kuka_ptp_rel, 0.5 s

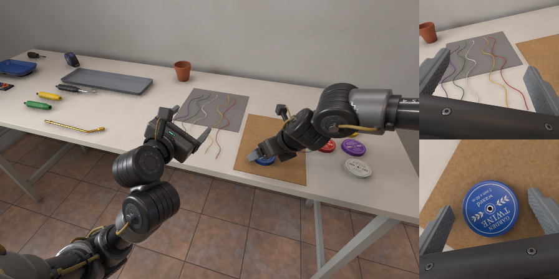R joints 100 13 -114 92 -42 -10 -54, 624 -8 22, 38 36 -85, 68 -74 -1, 92. L joints 22 12 -37 142 67 -70 120, 551 199 155, 97 -14 -17, -20 -91 -37, 92. Torso joints 667. Camera 130 23 515, 70 21 -69, 28 -96 0

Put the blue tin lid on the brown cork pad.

R: PTP_REL {A1 6.20, A2 2.86, A3 3.25, A4 5.37, A5 -4.92, A6 3.12, A7 3.80}
L: PTP_REL {A1 -0.11, A2 -0.38, A3 0.30, A4 0.01, A5 -0.10, A6 -0.05, A7 -0.41}
